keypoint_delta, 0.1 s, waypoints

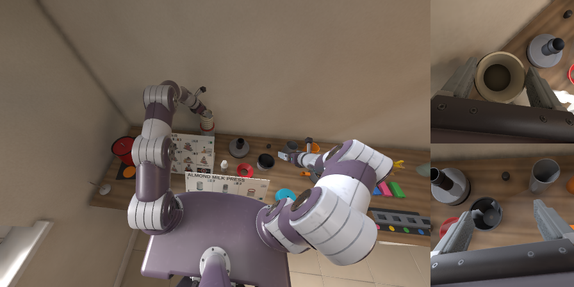R 406 694 380, -5 77 64, 100 0 7, 94. L -51 642 648, 49 81 30, 52 1 -85, 77. Base. Camera 947, 0 84 54, 100 0 0

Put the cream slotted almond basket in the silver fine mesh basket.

R499499500500502500500501500 L496528499495500508504501491 B500500500
